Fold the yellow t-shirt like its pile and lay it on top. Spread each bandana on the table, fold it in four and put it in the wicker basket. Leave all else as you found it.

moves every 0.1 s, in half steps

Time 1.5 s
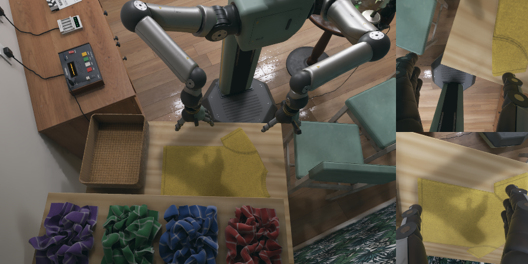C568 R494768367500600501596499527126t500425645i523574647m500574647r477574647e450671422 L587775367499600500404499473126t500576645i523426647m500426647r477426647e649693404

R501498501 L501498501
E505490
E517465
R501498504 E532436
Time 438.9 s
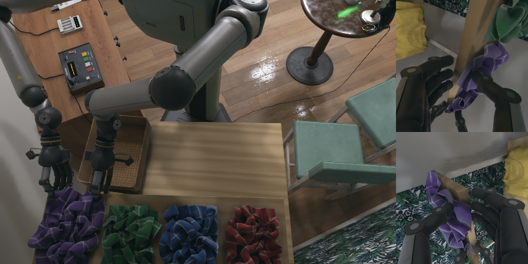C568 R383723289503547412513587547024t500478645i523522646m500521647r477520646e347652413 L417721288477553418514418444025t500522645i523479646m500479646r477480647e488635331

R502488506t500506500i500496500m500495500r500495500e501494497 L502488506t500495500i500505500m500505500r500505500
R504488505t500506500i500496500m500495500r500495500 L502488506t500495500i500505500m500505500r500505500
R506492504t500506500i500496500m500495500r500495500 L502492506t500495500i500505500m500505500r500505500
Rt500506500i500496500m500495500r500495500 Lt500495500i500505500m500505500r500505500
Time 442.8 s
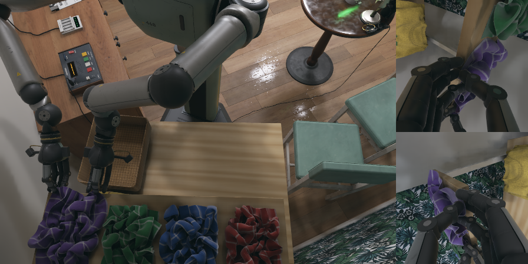C568 R384721291503547412513587547000t500495646i523500645m500511649r477495644e346651415 L417719290477553418514419444000t500504644i523493645m500491649r477505644e487634332

R504480509 L506474510e500480506
R505474513 L508466514
R505464513 L506458515
R505460513 L507452512
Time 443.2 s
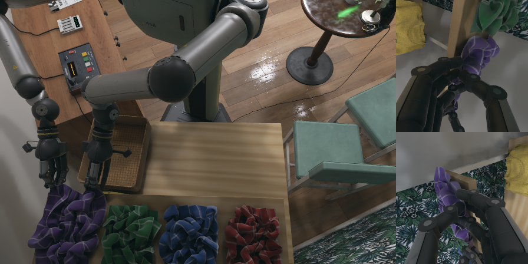C568 R384715293503547412513587547000t500495646i523499645m500512649r477495644e345648418 L417711293477553418514418444000t500504644i523493645m500491649r477505644e488628333

R504460511 L506448510e505458513
R504460509 L506446509e502448521
R504460509 L505444507e504452520
R501458508 L505446507e507454519
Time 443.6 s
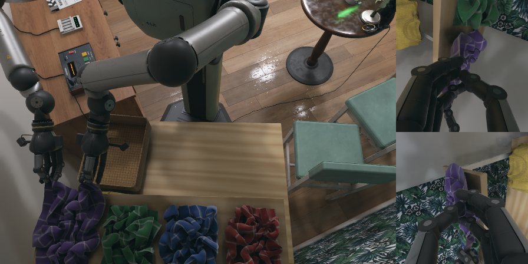C568 R384707295503547412513587547000t500495646i523499645m500512649r477495644e344645421 L418700294477553418514418444000t500504644i523493645m500491649r477505644e490618337

R502456506 L507446506e507452523
R502458506 L507448506e510460520
R503458507 L507452506499502498500
R501458508 L506456504499504496500
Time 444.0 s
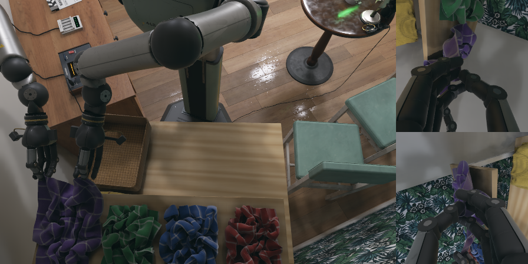C568 R384698297503547412513587547000t500495646i523499645m500512649r477495644e344641424 L419689295476553418512418444000t500504644i523493645m500490649r477505644e493608341

R500458506e501478508 L508460503495510493500
R502458506 L508462503493514492500
R504458505499500503500 L509462505493514492500
R502458506498502505500 L507462506493514492500
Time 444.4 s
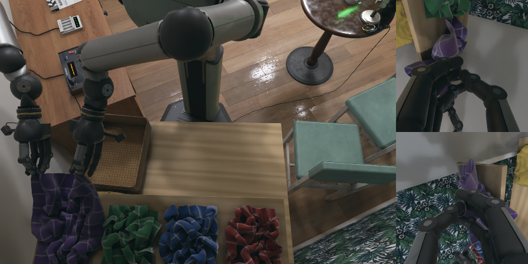C568 R383689297503546411512588546000t500495646i523499645m500512649r477495644e344637427 L420681296471550418502415447000t500504644i523493645m500490649r477505644e498603341

R500456506499502507500 L509464505493516492500
R500458506500502506500 L509466505493516492500
R502458506499502507500 L510468503493514494500
R502458506499502509500 L510470503494514491500
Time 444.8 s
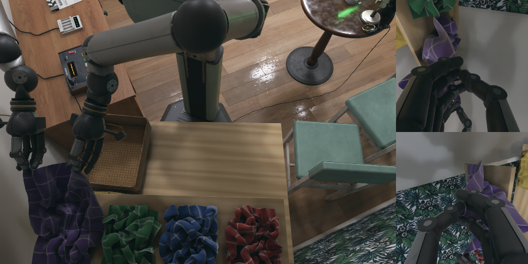C568 R383680298499546411508589546000t500495646i523499645m500512649r477495644e345633428 L421673296465547419491412453000t500504644i523493645m500490649r477505644e504598341

R500458506499502509500 L508470503494514491500
R500460506500502506500e506476500 L508474503493514494500
R500464506500502504500e506478500 L508478503493514494500
R501468504500502504500 L510482503495510493500
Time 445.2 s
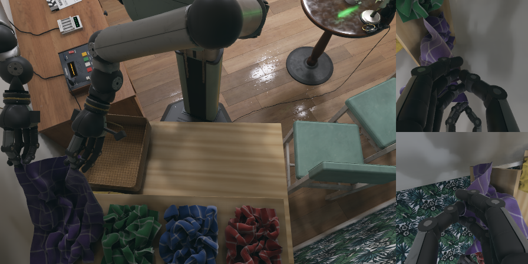C568 R382672299496546411504589545000t500495646i523499645m500512649r477495644e346629429 L422668297459546421481411458000t500504644i523493645m500490649r477505644e511595341

R503476501500502504500 L507488501496508495500e517504489
R501484502 L504492500497506499500
R501490502499500503500 L504496500
hold
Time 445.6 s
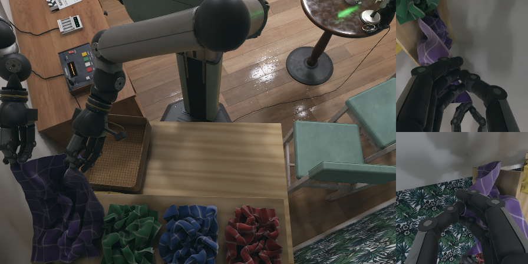C568 R382669299494545411503589545000t500495646i523499645m500512649r477495644e346627429 L422667296457545422479411460000t500504644i523493645m500490649r477505644e514595340

R503498503
hold
hold
hold
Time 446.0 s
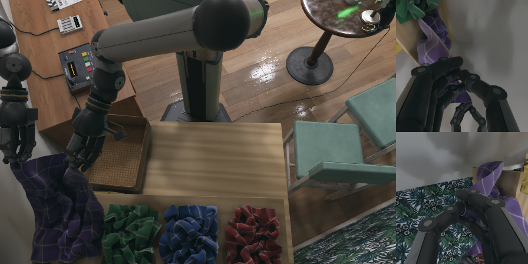C568 R382669300494545411503589545000t500495646i523499645m500512649r477495644e346627429 L422667297457545422479411460000t500504644i523493645m500490649r477505644e514595340

hold
hold
hold
hold
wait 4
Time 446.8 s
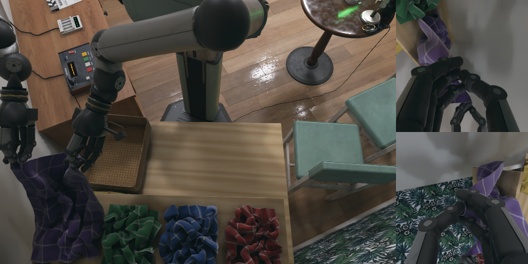C568 R382669299494545411503589545000t500495646i523499645m500512649r477495644e346627429 L422667297457545422479411460000t500504644i523493645m500490649r477505644e514595340

B497499501
B487496501
L504496505499500498500 B474491502
B462487502
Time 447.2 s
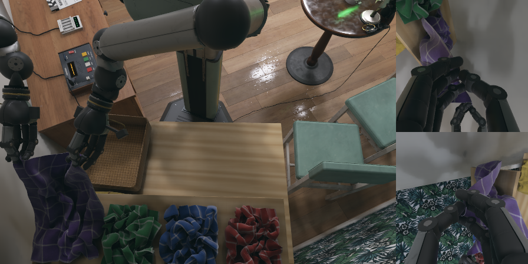C568 R382670303495546411502589546000t500495646i523499645m500512649r477495644e347627435 L423668300458546422478411460000t500504644i523493645m500490649r477505644e515594346

B453484503
B446482503
B443481504
B443481504
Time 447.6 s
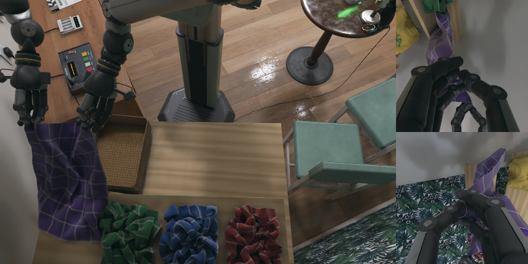C568 R385668326495545411502589545000t500495646i523499645m500512649r477495644e348627458 L425666324458545421478411461000t500504644i523493645m500490649r477505644e517594371

B445481504
L503504492 B450483503
B459486503
B470490502
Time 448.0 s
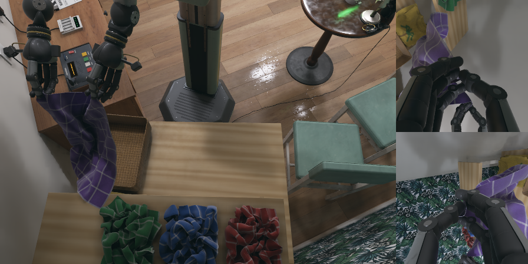C568 R388669351496545411501589545000t500495646i523499645m500512649r477495644e350627478 L428667349460545420479411460000t500504644i523493645m500490649r477505644e519595394

B482494501
B493499502
B497507512
B494516528
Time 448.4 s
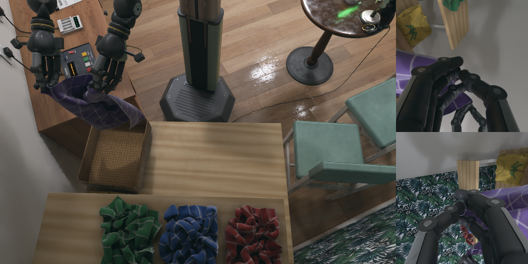C568 R391669353498545411501589545000t500495646i523499645m500512649r477495644e351627480 L431667352461545420479411460000t500504644i523493645m500490649r477505644e523595399

B488524545
B484530556
B481534563
B481534563
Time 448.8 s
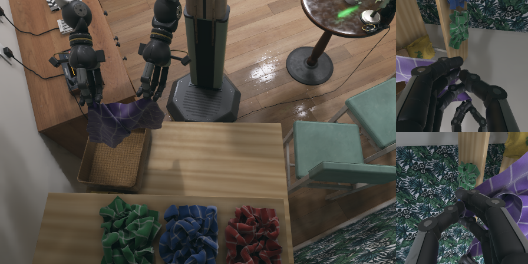C568 R424669342510545411495589545000t500496646i523499645m500512649r477495644e370627460 L464667346472545415485411457000t500504644i523493645m500490649r477505644e553594408

B483531558
B487526548
B491517534
B496508517
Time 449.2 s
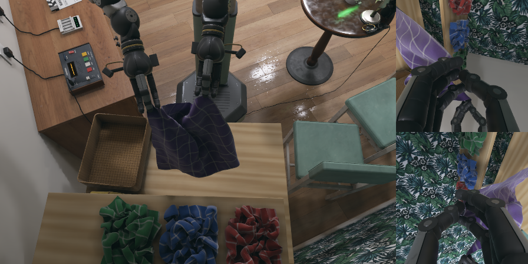C568 R469669336525545414486589543000t500496646i523499645m500512649r477495644e389627445 L508667347487545412493411455000t500503644i523493645m500490649r477505644e577595419

hold
hold
hold
hold
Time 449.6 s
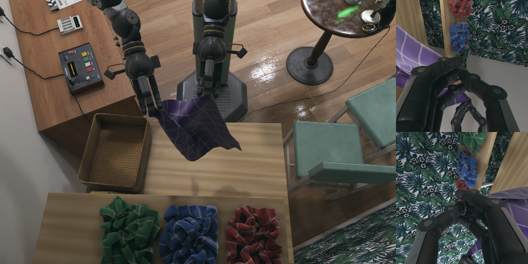C568 R468669335526545415487589543000t500496645i523499645m500512649r477495644e390627444 L507667347488545412493411455000t500503644i523493645m500490649r477505644e578595420

hold
hold
hold
hold
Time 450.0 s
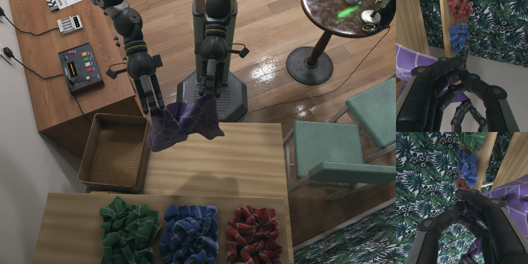C568 R470669335526545415486589543000t500496645i523499645m500512649r477495644e390627444 L508667347488545412494411455000t500503644i523493645m500490649r477505644e579595420

hold
hold
hold
hold
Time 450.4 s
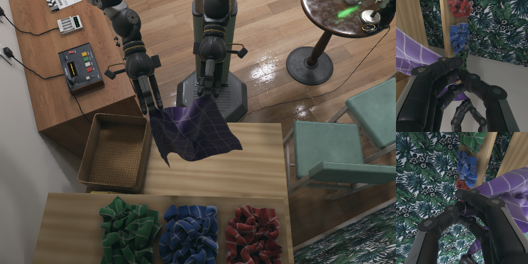C568 R469669335526545415487589543000t500496645i523499645m500512649r477495644e390627444 L507667347488545412493411455000t500503644i523493645m500490649r477505644e578595420

hold
hold
hold
hold
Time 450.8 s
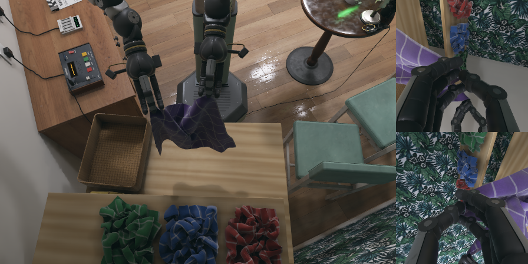C568 R469669335526545415487589543000t500496645i523499645m500512649r477495644e390627444 L508667347488545412493411455000t500503644i523493645m500490649r477505644e578595420

hold
hold
hold
hold
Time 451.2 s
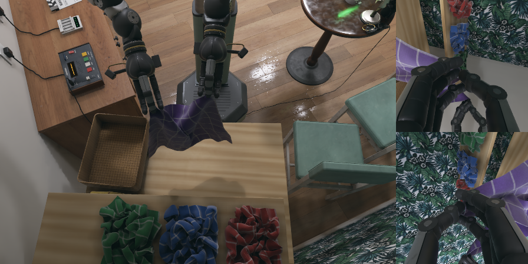C568 R469669335526545415487589543000t500496645i523499645m500512649r477495644e390627444 L508667347488545412493411455000t500503644i523493645m500490649r477505644e578595420

hold
hold
hold
hold
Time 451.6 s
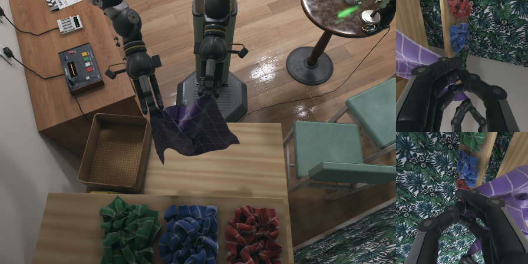C568 R469669335526545415487589543000t500496645i523499645m500512649r477495644e390627444 L508667347488545412493411455000t500503644i523493645m500490649r477505644e578595420

hold
hold
hold
hold
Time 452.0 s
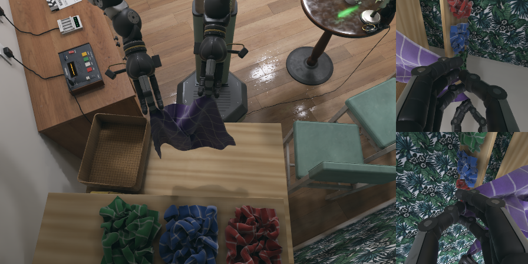C568 R469669335526545415487589543000t500496645i523499645m500512649r477495644e390627444 L508667347488545412493411455000t500503644i523493645m500490649r477505644e578595420

hold
hold
hold
R504498500 L510500498
